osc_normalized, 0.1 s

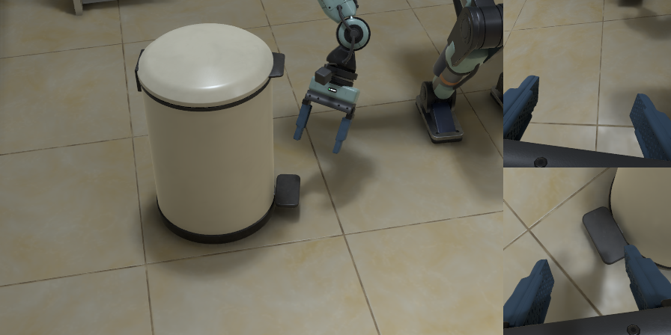R 163 -425 140, 43 -40 -81, -53 -84 13, 73. L 271 50 260, 18 -82 -55, -94 2 -33, 94. Camera 1427 -745 1232, -74 11 -67, 17 98 -3

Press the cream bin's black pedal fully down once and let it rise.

[-0.003, 0.084, 0.061, 0.000, -0.004, -0.006, -1.00, 0.000, 0.000, 0.000, 0.000, 0.000, 0.000, -1.00]
